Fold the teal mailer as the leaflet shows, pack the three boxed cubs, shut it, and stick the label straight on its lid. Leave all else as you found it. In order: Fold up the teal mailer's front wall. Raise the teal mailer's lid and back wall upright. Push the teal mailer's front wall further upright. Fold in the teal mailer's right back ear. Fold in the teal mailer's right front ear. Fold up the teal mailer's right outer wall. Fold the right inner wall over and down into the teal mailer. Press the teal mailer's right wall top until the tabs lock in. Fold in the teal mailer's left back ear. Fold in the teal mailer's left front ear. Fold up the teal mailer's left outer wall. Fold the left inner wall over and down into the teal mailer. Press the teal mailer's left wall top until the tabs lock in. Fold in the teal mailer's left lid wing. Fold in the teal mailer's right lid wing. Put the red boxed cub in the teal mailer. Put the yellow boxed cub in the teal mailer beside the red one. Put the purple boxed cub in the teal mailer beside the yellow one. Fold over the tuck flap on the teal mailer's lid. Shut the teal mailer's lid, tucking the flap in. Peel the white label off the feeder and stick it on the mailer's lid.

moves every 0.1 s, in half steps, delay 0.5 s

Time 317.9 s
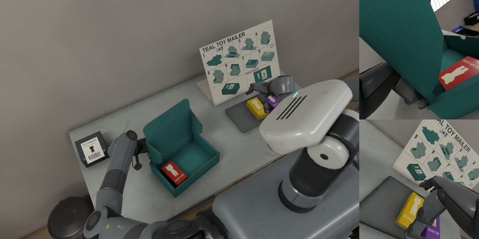C552 R576750464499600500458500591096t517479617i530613620m506615619r481615617e638652388 L463756402525596510428526435085t517504624i528403625m506403625r487459567e441684303

R502524500
R500522498
R500514500
Ri501504497
Ri501505496
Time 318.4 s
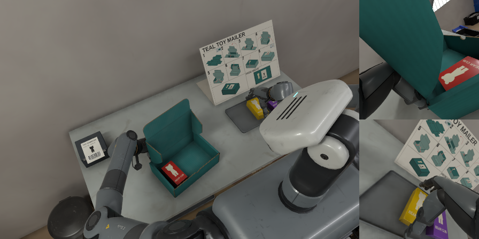C552 R577759464500600500459500591096t517479617i530614620m506616620r481615616e636659387 L463756402525596510428526435085t517504624i528403625m506403625r487459567e441684303

Ri501506495
Ri501506494
Ri501506493
Rt500505503i499486506m500495503r500496503
Ri499494504
Rt500504502i500497503m500495503r500496503
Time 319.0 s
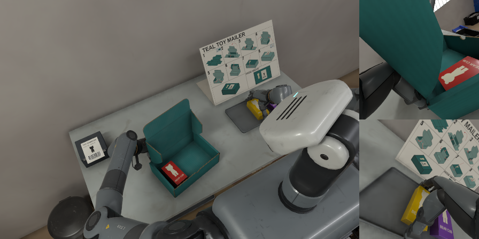C552 R577762464499600500459500591096t517479617i530615619m506616620r481615616e635662387 L463756402525596510428526435085t517504624i528403625m506403625r487459567e441684303

Rt500499499i500497501m500495502r501495503
Ri499494503m500495502r501494502
Rt500501500m500496501r501494502
Rt500503502m500496501r500495501
Ri500501500m500495501r501494500
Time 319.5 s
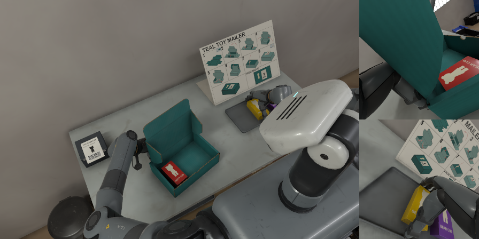C552 R577762464499600500459500591096t517482619i530612620m506612622r481612618e635662387 L463756402525596510428526435085t517504624i528403625m506403625r487459567e441684303

Rt500504502i500502499m500494500
Rt500499499m500495500r500501500
Rt500505501i500497501m500500501r500498501
Rt500508502i500495502m500499501
Rt500512504i500493503m500498501r500498500
